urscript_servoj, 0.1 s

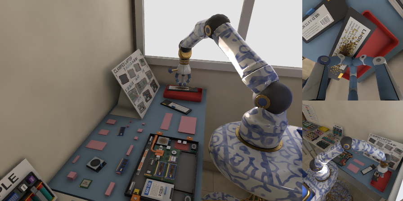R joints 43 51 -17 74 15 58 22, 400 -456 879, 0 0 -100, 10 -99 0, 0, tips 0 -10 132, 5 5 132, -5 5 132. Torso joints 527. Base. Camera 303 649 1401, 23 -84 -50, -97 -26 0
servoj([0.7538, 0.8826, -0.2982, 1.2944, 0.2681, 1.0065, 0.3775])
rq_move(255)
set_thumb([0.000, -0.010, 0.132])
set_index([0.005, 0.005, 0.132])
set_middle([-0.005, 0.005, 0.132])
set_torso([0.527])
set_base([0.000, 0.000, 0.0000])

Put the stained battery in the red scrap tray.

servoj([0.7790, 0.9715, -0.3126, 1.1958, 0.2968, 1.0108, 0.4486])
rq_move(227)
set_thumb([0.000, 0.009, 0.116])
set_index([-0.016, -0.010, 0.106])
set_middle([0.017, -0.010, 0.107])
set_base([0.000, 0.000, 0.0001])
